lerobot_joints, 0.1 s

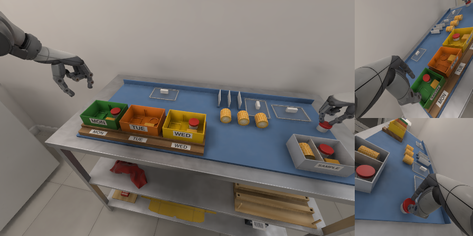R joints 37 81 -24 71 114 -81 -62, 587 -609 62, 1 -2 -100, 54 84 -1, 5, tips 16 36 133, 17 66 135, 7 47 78, -11 44 69. L joints 84 93 -69 122 99 -55 15, 584 327 214, 0 -1 -100, -82 58 -1, 28, tips 14 -20 134, 16 -82 135, 7 -47 80, -11 -44 71. Torso joints 629. Base. Head 0 42. Camera 134 3 485, 74 0 -67, 0 -100 0
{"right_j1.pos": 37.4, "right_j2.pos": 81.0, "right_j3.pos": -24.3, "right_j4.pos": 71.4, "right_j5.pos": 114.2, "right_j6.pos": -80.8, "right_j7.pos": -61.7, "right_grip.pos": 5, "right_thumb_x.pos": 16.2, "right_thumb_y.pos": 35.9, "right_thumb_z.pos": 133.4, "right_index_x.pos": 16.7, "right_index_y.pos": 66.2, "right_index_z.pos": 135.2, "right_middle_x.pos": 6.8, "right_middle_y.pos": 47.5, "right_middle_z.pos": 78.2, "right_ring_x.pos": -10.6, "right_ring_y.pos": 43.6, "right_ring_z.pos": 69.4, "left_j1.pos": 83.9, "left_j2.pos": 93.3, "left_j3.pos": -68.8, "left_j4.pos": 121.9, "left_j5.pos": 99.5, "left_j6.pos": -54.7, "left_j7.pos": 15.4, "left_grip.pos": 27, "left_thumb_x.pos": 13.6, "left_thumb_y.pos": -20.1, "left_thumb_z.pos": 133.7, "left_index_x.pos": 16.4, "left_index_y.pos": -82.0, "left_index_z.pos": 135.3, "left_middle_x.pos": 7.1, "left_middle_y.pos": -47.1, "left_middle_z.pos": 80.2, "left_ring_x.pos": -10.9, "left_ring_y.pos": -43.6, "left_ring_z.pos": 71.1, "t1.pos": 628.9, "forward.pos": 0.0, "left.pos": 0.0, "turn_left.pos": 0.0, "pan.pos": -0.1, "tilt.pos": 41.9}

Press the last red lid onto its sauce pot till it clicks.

{"right_j1.pos": 36.9, "right_j2.pos": 80.3, "right_j3.pos": -24.3, "right_j4.pos": 70.7, "right_j5.pos": 114.5, "right_j6.pos": -80.7, "right_j7.pos": -62.4, "right_grip.pos": 0, "right_thumb_x.pos": 16.2, "right_thumb_y.pos": 41.4, "right_thumb_z.pos": 132.5, "right_index_x.pos": 17.6, "right_index_y.pos": 59.3, "right_index_z.pos": 133.3, "right_middle_x.pos": 6.8, "right_middle_y.pos": 47.5, "right_middle_z.pos": 75.8, "right_ring_x.pos": -10.6, "right_ring_y.pos": 44.6, "right_ring_z.pos": 67.0, "left_j1.pos": 84.1, "left_j2.pos": 93.0, "left_j3.pos": -68.8, "left_j4.pos": 121.7, "left_j5.pos": 99.5, "left_j6.pos": -55.0, "left_j7.pos": 15.5, "left_grip.pos": 27, "left_thumb_x.pos": 13.9, "left_thumb_y.pos": -20.0, "left_thumb_z.pos": 133.8, "left_index_x.pos": 16.4, "left_index_y.pos": -81.5, "left_index_z.pos": 135.3, "left_middle_x.pos": 7.1, "left_middle_y.pos": -47.2, "left_middle_z.pos": 79.5, "left_ring_x.pos": -10.9, "left_ring_y.pos": -43.5, "left_ring_z.pos": 71.2, "t1.pos": 627.8, "forward.pos": 0.1, "left.pos": 0.1, "turn_left.pos": 0.0, "pan.pos": -0.1, "tilt.pos": 41.9}
